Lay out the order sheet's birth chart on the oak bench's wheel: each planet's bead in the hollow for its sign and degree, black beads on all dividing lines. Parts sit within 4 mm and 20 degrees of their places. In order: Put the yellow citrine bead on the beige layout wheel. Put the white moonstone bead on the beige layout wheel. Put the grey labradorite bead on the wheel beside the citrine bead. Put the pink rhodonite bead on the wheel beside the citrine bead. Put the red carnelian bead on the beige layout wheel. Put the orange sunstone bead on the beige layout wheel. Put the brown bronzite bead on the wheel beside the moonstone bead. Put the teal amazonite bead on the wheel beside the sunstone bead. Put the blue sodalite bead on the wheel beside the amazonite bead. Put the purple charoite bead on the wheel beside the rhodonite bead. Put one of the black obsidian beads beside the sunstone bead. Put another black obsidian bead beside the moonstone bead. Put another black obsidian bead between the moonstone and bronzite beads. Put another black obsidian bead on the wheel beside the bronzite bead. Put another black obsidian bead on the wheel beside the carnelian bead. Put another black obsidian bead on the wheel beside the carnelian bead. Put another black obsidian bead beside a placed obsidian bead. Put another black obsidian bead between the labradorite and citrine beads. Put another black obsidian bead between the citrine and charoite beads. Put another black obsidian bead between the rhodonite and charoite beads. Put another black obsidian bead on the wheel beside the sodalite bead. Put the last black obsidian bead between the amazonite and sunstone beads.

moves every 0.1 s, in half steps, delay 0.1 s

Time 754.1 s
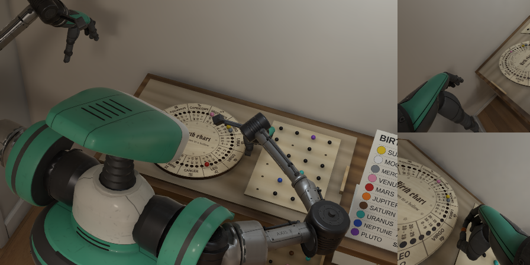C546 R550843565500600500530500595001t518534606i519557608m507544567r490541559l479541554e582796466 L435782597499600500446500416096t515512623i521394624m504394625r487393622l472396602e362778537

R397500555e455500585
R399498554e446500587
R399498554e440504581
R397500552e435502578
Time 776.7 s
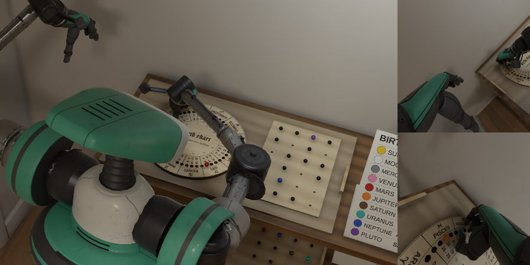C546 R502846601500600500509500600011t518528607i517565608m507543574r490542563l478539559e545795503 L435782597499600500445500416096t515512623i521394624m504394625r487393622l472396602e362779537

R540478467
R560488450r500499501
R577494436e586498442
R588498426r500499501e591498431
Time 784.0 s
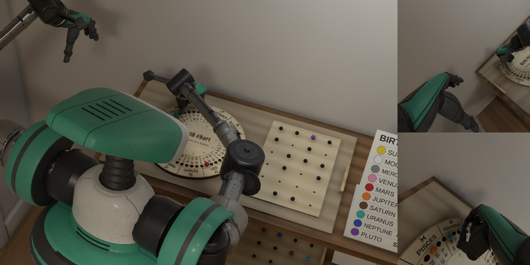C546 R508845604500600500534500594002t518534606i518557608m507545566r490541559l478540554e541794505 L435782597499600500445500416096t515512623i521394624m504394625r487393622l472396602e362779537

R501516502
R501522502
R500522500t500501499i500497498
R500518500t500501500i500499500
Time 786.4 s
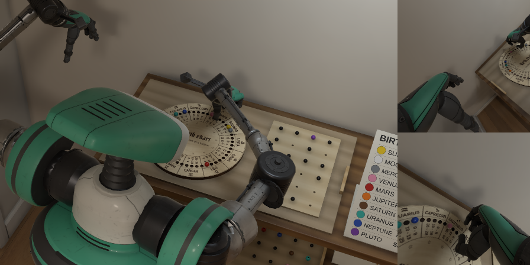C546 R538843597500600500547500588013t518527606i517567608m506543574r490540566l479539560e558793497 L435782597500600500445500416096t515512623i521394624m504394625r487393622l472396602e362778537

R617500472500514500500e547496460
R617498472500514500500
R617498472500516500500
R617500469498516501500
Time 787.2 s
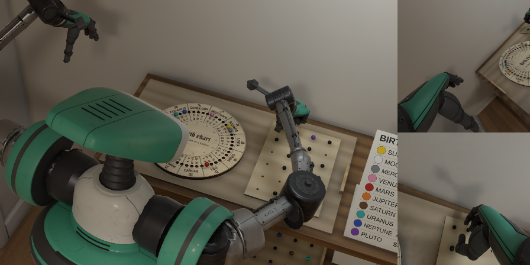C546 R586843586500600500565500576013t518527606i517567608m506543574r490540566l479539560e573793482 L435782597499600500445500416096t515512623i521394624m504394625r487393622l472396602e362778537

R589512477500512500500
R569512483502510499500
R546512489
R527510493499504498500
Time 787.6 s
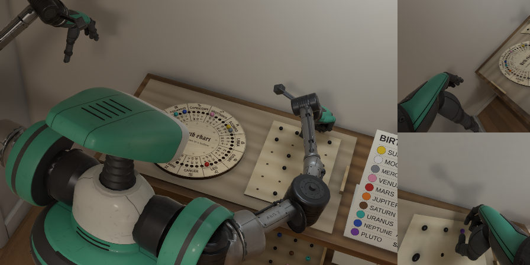C546 R603846582500600500570500571013t518527606i517567608m506543574r490540566l479539560e575794479 L435782597499600500446500416096t515512623i521394624m504394625r487393622l472396602e362778537

R514506495
hold
hold
hold
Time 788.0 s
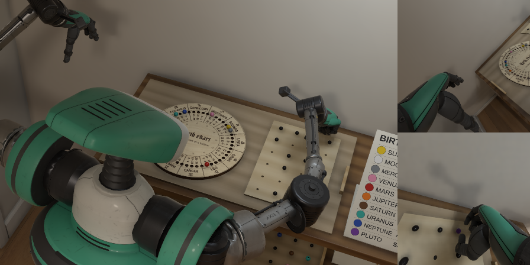C546 R605847581500600500571500570013t518527606i517567608m506543574r490540566l479539560e575794479 L435782597499600500445500416096t515512623i521394624m504394625r487393622l472396602e362778537

R500500500
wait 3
R498506501
R495514503
R495522503
R498524501t500503500i500497500
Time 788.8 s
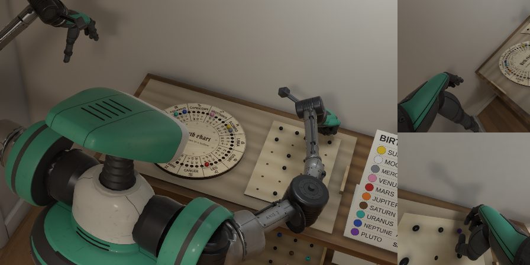C546 R605848581500600500571500570013t518527606i517567608m506543574r490540566l479539560e575794479 L435782597499600500445500416096t515512623i521394624m504394625r487393622l472396602e362778537

R500518500t500505500i501495500
R500510500i501495500
Ri501495500
Ri500495500
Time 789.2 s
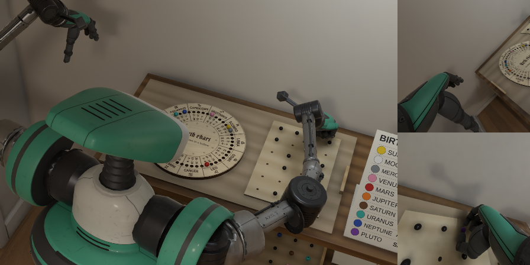C546 R605852582500600500571500571006t518532606i518562608m506543574r490540566l479539560e574796480 L435782597499600500445500416096t515512623i521394624m504394625r487393622l472396602e362778537

R499500498t500501500i500495500
Rt500502500i500495500
Rt500503500i500499499
Rt500499500i500499499
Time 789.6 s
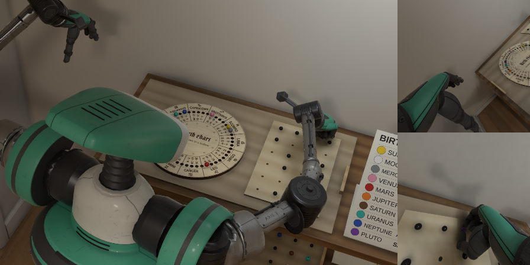C546 R605852582500600500571500571003t518533606i518558608m506543574r490540566l479539560e574796480 L435782597499600500445500416096t515512623i521394624m504394625r487393622l472396602e362778537

Rt500501499i501497498m500500499r500500499l500500499
Ri501496498m500500497r500500497l500500497
Rt500502499
R500494500t500502499m500500497r500500497
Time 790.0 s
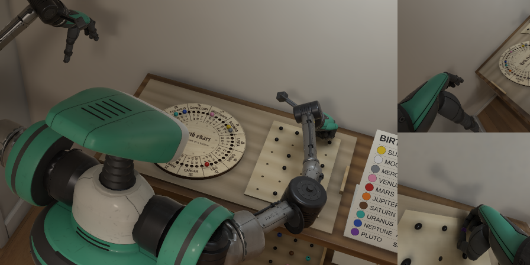C546 R605852582500600500571500571002t517533606i519558608m506543573r490540565l479539559e574796480 L435782597499600500445500416096t515512623i521394624m504394625r487393622l472396602e362778537

R500482500m500500497r500500497l501501498
R496468501m500500497l501501498
R487460502m500500497r500501497l500501498
R469464507500498500500e503482500
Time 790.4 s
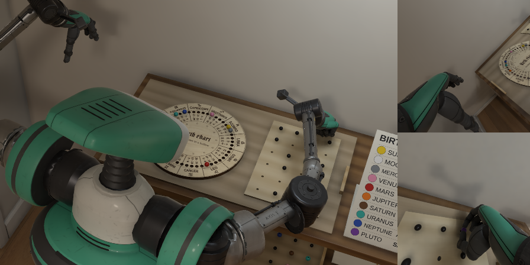C546 R604849582500600500571500571001t518534606i519558608m506543569r490540562l479540556e575795480 L435782597499600500446500416096t515512623i521394624m504394625r487393622l472396602e362778537

R448474512500496500500e501484504
R423484520500494500500
R404492526500492500500m500501499r500501499l501500499
R389498529500492500500
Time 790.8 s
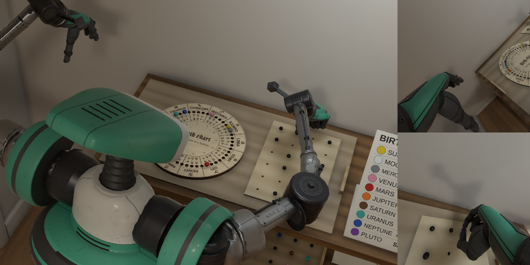C546 R595843584500600500569500572001t518534606i519558608m506543567r490541560l478541554e575792480 L435782597499600500446500416096t515512623i521394624m504394625r487393622l472396602e362779537

R384500530500492500500
R383500531500492500500e469498536
R384500530498492501500
R384500530498492501500
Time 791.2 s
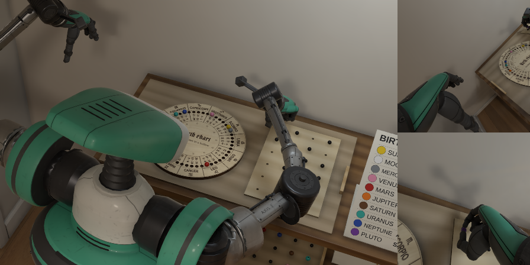C546 R572843590500600500565500576002t518534606i519558608m506544566r490541559l479541554e570793486 L435782597499600500446500416096t515512623i521394624m504394625r487393622l472396602e362779537

R384500530500492500500
R386500529500492500500
R392502527500492500500e449498538
R410506522500494500500e453496533
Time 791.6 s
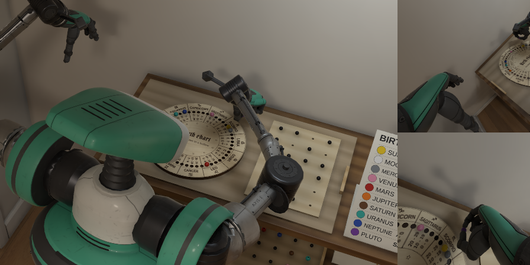C546 R549843596500600500561500579002t518534606i519558608m506544566r490541559l479541554e561794494 L435782597499600500445500416096t515512623i521394624m504394625r487393622l472396602e362779537

R432506518500496500500
R455506512500496500500
R473504507
R487502502
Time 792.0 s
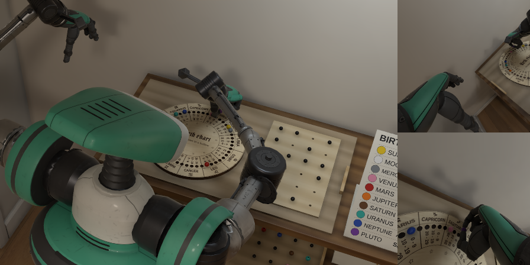C546 R533845600500600500558500582002t518534606i519558608m506544566r490541559l479541554e552793500 L435782597499600500445500416096t515512623i521394624m504394625r487393622l472396602e362778537

R496500501
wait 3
R500500500
hold
hold
R500506500t501502499i500497500
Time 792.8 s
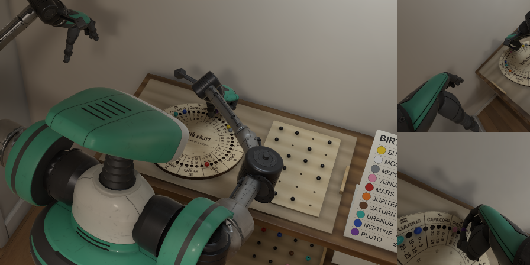C546 R532845600500600500558500582002t518534606i519558608m506544566r490541559l479541554e551794500 L435782597499600500446500416096t515512623i521394624m504394625r487393622l472396602e362778537

R500516500
R500522500
R500524500i500498499
R500518500t500501499i500499499
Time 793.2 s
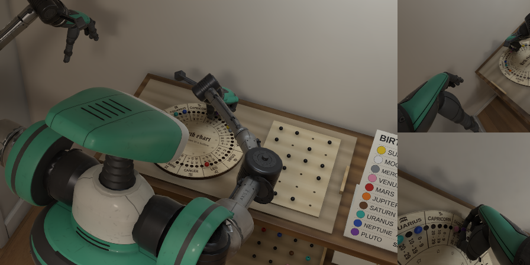C546 R532848600500600500558500582002t518534606i518557609m506544566r490541559l479541554e551795500 L435782597499600500446500416096t515512623i521394624m504394625r487393622l472396602e362778537

R500512500t499500500i500501500
Rt500498500i500501500
Rt500497500i500502500
Rt500496500i500503499
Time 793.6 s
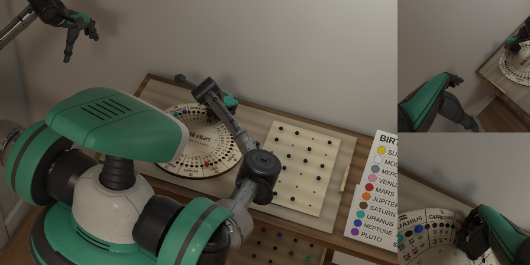C546 R532850600500600500558500582003t518533606i518559609m506544566r490541559l479541554e550796500 L435782597499600500446500416096t515512623i521394624m504394625r487393622l472396602e362778537

Rt499494501i499507499m500500501r500500501l500500501
Rt499497500m500499504r500500502
Rm500500505r500500503l500500503
Ri500501500m500500505r500500503l500500503
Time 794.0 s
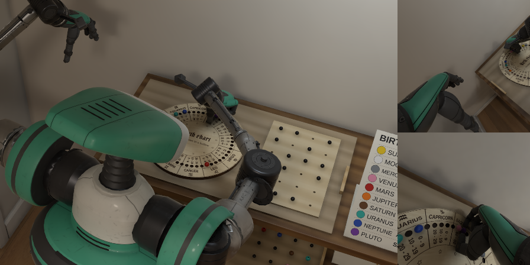C546 R532850600500600500558500582012t517528607i518565608m506544568r490541560l479541554e550796500 L435782597499600500445500416096t515512623i521394624m504394625r487393622l472396602e362778537

R500494500m500500504r500500503l500500502
R500484500l500500502
R505474497500498500500r500500502
R511468492500496500500m500500501
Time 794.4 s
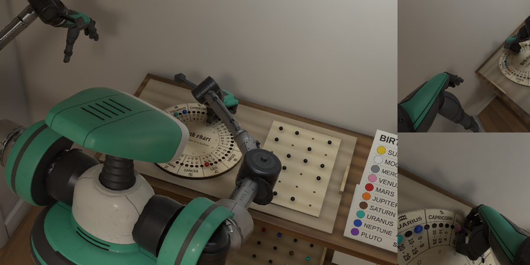C546 R532848601500600500558500582011t517528606i517566608m506544573r490541564l478541557e551795500 L435782597499600500445500416096t515512623i521394624m504394625r487393622l472396602e362778537

R528470485500490500500l500499501
R548476478500482500500r500499501e555488467
R572486467500474500500e572492449
R592492457500468500500r500499501l501499501e581500434
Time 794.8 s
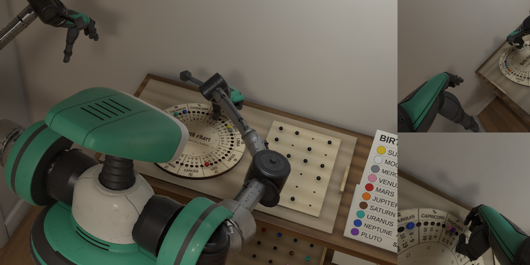C546 R538844598500600500552500585011t517528606i518566608m506544574r490541565l478540559e557794497 L435782597500600500445500416096t515512623i521394624m504394625r487393622l472396602e362778537

R603496452501464502500e578504423
R606500450501462502500e570504422
R604502449501462502500
R599506453500464500500
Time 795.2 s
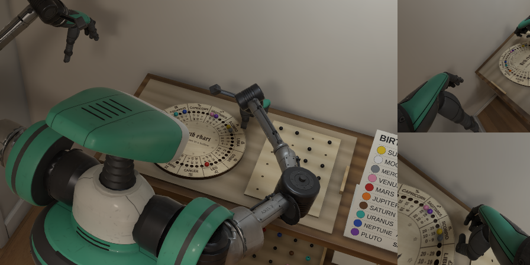C546 R557843589500600500530500595011t517528606i518566608m506544574r490540566l479539560e572794483 L435782597500600500445500416096t515512623i521394624m504394625r487393622l472396602e362778537

R583510461500468500500
R565514471500476500500
R542514480500484500500
R525510487500492500500
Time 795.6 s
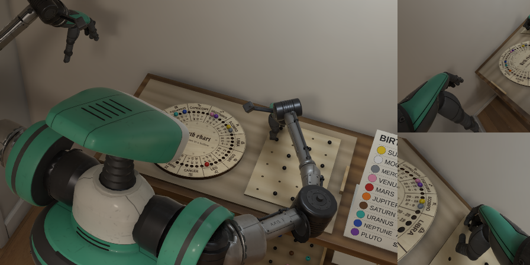C546 R574845581500600500509500600011t517528606i518566608m506544574r490540566l479539560e579796472 L435782597499600500446500416096t515512623i521394624m504394625r487393622l472396602e362778537

R511506495500496500500
R506502498500498500500
hold
hold
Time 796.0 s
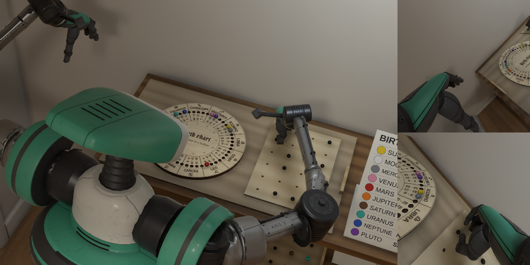C546 R578847579500600500505500600011t517528606i518566608m506544574r490540566l479539560e580797471 L435782597499600500446500416096t515512623i521394624m504394625r487393622l472396602e362778537

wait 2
R496508498
R493516497
R495524496
R499524498t500503500i500497500
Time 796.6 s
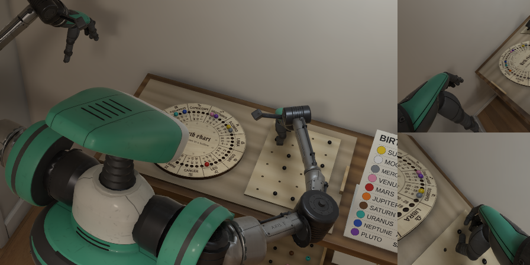C546 R577848579500600500505500600011t517528606i518566608m506544574r490540566l479539560e580797471 L435782597499600500445500416096t515512623i521394624m504394625r487393622l472396602e362778537

R500520500t500505500i500495500
R500510500
R500504500i501495500
Ri501495500
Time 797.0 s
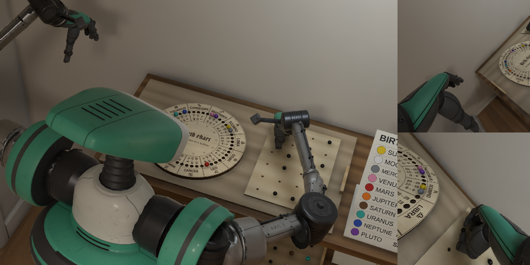C546 R577852579500600500505500600006t517532606i518562608m506544574r490540566l479539560e579799471 L435782597499600500445500416096t515512623i521394624m504394625r487393622l472396602e362778537

Rt501501500i501495500
Rt500502500i500495500
Rt500503500
Rt500499500i500499499
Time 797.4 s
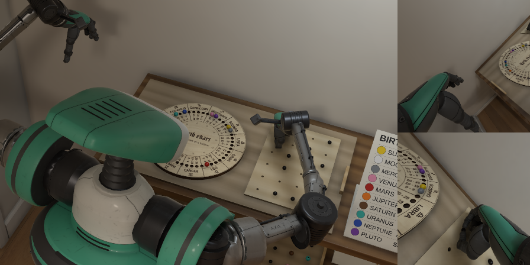C546 R577852579500600500505500600001t518534606i518557609m506544574r490540566l479539560e579799471 L435782597499600500445500416096t515512623i521394624m504394625r487393622l472396602e362778537

R499500498t501501499i501497498m500500499r500500499l500500499
Ri501496497m500500497r500500497l500500497
Rt500503498
R500492500t500503499i500497499m500500497r500500497
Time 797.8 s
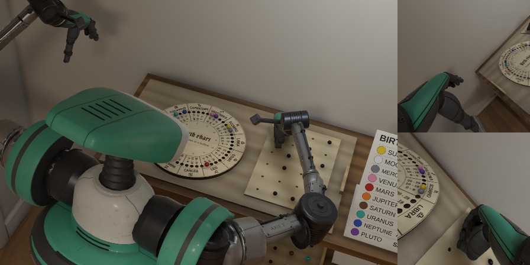C546 R577852579500600500505500600001t518534606i519556608m506544573r490540565l479539559e579799470 L435782597499600500445500416096t515512623i521394624m504394625r487393622l472396602e362778537

R500480500m500500497r500500497l501501498e504486499
R494468499m500500497l501501498
R486462500500498500500m500500497r500501498l500501498
R468462503500496500500
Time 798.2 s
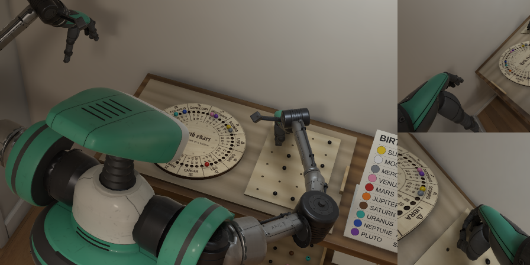C546 R577849579500600500505500600001t518534606i519556608m506544569r490540561l479540556e580797470 L435782597499600500446500416096t515512623i521394624m504394625r487393622l472396602e362779537

R447470505500496500500
R423484508500494500500m500500499r499501498l500501499
R399494510498490501500
R384498513498490501500e481498533
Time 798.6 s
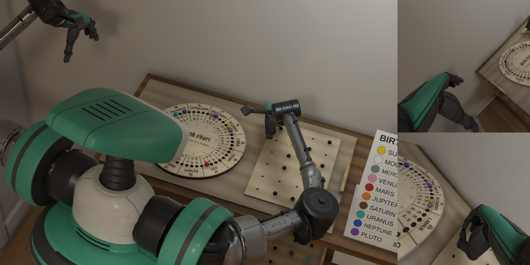C546 R567843580500600501502499600001t518534606i519556608m506544567r490541560l478540554e580795472 L435782597499600500446500416096t515512623i521394624m504394625r487393622l472396602e362779537

R380500513499490498500e476496536
R380500513500490500500e474498540
R379500512500488500500
R379500512500490500500
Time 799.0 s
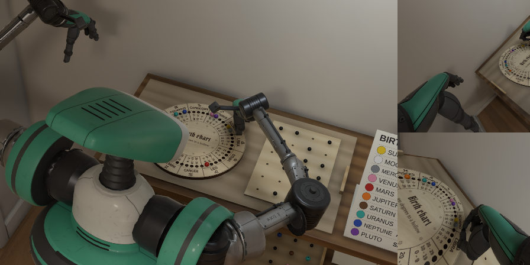C546 R540843583500600500494500600001t518534606i519556608m507544567r490541559l478541554e574796481 L435782597499600500446500416096t515512623i521394624m504394625r487393622l472396602e362779537

R380498513500490500500
R380500513500490500500
R380500511500488500500e448498548
R383500511500490500500e447496547
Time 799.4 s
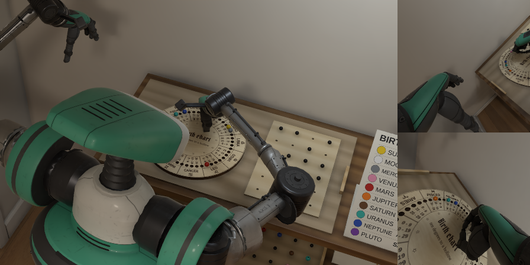C546 R519843585500600500488500599001t518534606i519556608m507544567r490541559l478541554e567796488 L435782597499600500445500416096t515512623i521394624m504394625r487393622l472396602e362779537

R390502511501490502500e445498543
R406508509500492500500
R430504508500494500500
R453506503500496500500
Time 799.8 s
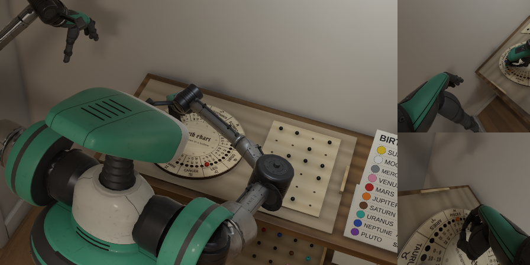C546 R497844587500600500481500598001t518534606i519556608m507544567r490541559l478541554e556796497 L435782597499600500445500416096t515512623i521394624m504394625r487393622l472396602e362778537

R472504502
R487502502
hold
R500500500
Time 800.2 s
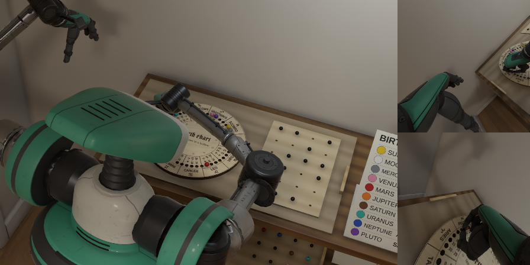C546 R490845588500600500479500598001t518534606i519556608m507544567r490541559l478541554e552797500 L435782597499600500445500416096t515512623i521394624m504394625r487393622l472396602e362778537

R500500500
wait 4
R500506500
R502514499
R502522499
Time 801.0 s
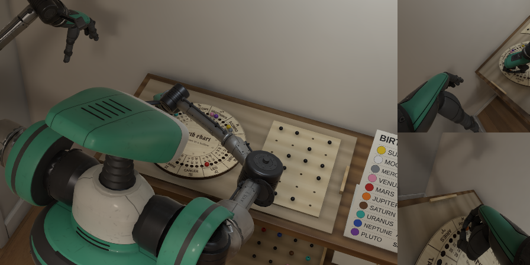C546 R490845588500600500479500598001t518534606i519556608m507544567r490541559l478541554e551797500 L435782597499600500446500416096t515512623i521394624m504394625r487393622l472396602e362778537

R503524500
R500518500t500501500i500499500
R500510500t500499500i500501500
Rt500498500
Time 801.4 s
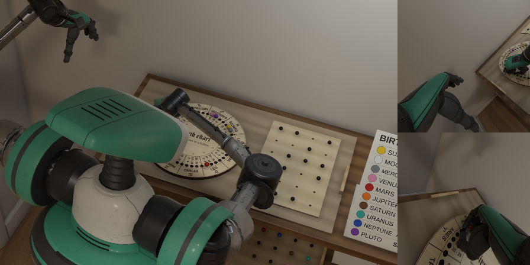C546 R490850588500600500479500598001t518534606i519556608m507544567r490541559l478541554e551799499 L435782597499600500446500416096t515512623i521394624m504394625r487393622l472396602e362778537

Rt500498500i500502500
R500500500t500497500i500503500
Rt500495500i499507499m500500501r500500501l500500501
Ri499508499m500500504r500499504l501498503
